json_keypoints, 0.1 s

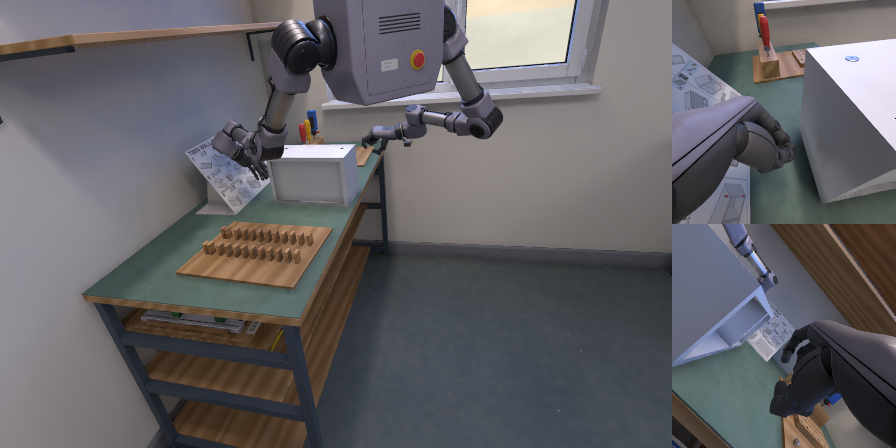R 419 -206 937, 52 40 -75, 37 68 63, 15, tips 15 25 109, 23 66 110, 5 44 75, -11 40 66, -27 37 60. L 555 220 902, -37 -33 -87, -77 63 9, 0, tips 15 -41 124, 21 -52 126, 5 -50 125, -11 -51 122, -29 -52 110. Base. Camera -891 624 1417, 80 -38 -47, -48 -87 -11
{"right": {"points": [356.5, -253.7, 1027.2, 412.8, -217.7, 926.0, 426.1, -193.5, 948.2], "thumb": [15.5, 24.5, 108.8], "index": [22.6, 66.3, 109.8], "middle": [5.0, 43.5, 74.6], "ring": [-11.3, 39.8, 66.2], "little": [-27.0, 37.3, 59.9]}, "left": {"points": [599.4, 260.0, 1006.1, 547.2, 226.1, 903.0, 562.7, 213.6, 901.2], "thumb": [15.0, -41.2, 123.8], "index": [20.8, -51.5, 125.5], "middle": [5.0, -50.0, 125.1], "ring": [-11.1, -51.0, 121.6], "little": [-29.1, -51.9, 109.7]}, "base": [0.0, 0.0, 0.000]}

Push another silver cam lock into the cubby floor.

{"right": {"points": [412.2, -267.3, 1039.7, 460.8, -240.7, 931.9, 476.0, -216.6, 950.0], "thumb": [15.5, 26.5, 108.9], "index": [22.1, 66.2, 109.8], "middle": [5.0, 44.1, 75.3], "ring": [-11.0, 39.8, 66.1], "little": [-26.6, 37.7, 60.0]}, "left": {"points": [599.7, 260.1, 1006.2, 547.4, 226.2, 903.2, 562.9, 213.6, 901.4], "thumb": [15.5, -44.4, 123.2], "index": [20.7, -48.3, 124.6], "middle": [5.0, -48.7, 124.2], "ring": [-11.6, -51.6, 121.6], "little": [-29.3, -52.3, 109.7]}}
